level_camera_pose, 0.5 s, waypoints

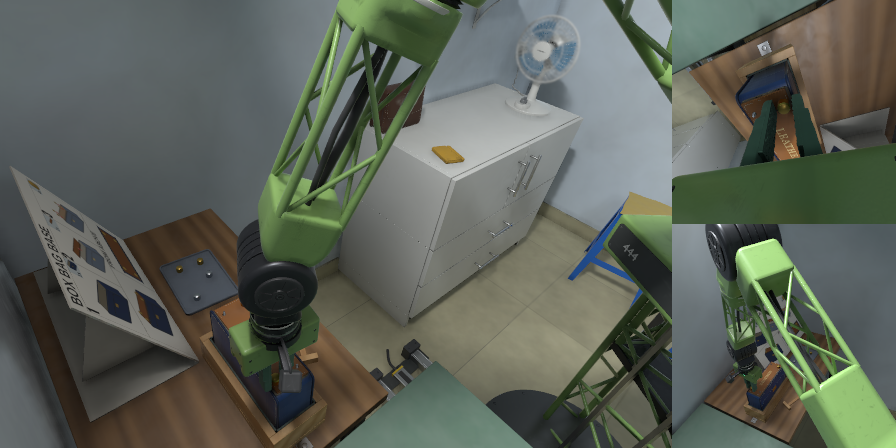R -37 584 345, 0 100 0, -83 0 -56, 21. Base. Camera 730, 6 62 78, 100 -9 0
R491646336500600500417500444021 B500500500

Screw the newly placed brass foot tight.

R491646336500600500484500401021
